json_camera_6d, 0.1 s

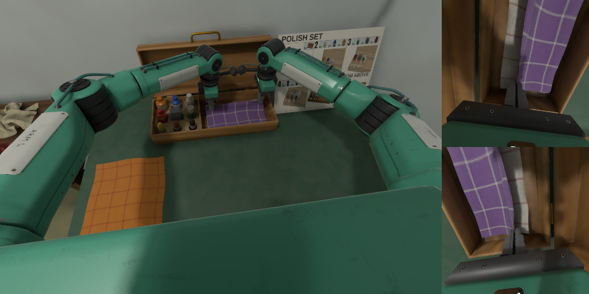R 164 -198 796, 0 53 85, -14 -84 52, 3. L -39 -171 784, 0 53 85, 14 84 -53, 2. Base. Head -8 58. Camera 1414, 0 -53 -85
{"right": {"position": [0.164, -0.198, 0.796], "rotation": [-0.991, 0.116, -0.070, -0.135, -0.842, 0.523], "gripper": 0.003}, "left": {"position": [-0.039, -0.171, 0.784], "rotation": [0.990, -0.121, 0.077, 0.144, 0.837, -0.528], "gripper": 0.002}, "base": [0.000, 0.000, 0.000], "head": [-0.139, 1.011]}

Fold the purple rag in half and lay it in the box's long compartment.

{"right": {"position": [0.163, -0.206, 0.813], "rotation": [-0.991, 0.117, -0.068, -0.135, -0.844, 0.519], "gripper": 0.000}, "left": {"position": [-0.042, -0.178, 0.801], "rotation": [0.989, -0.121, 0.079, 0.145, 0.839, -0.525], "gripper": 0.000}, "base": [0.000, 0.000, 0.000], "head": [-0.141, 1.011]}
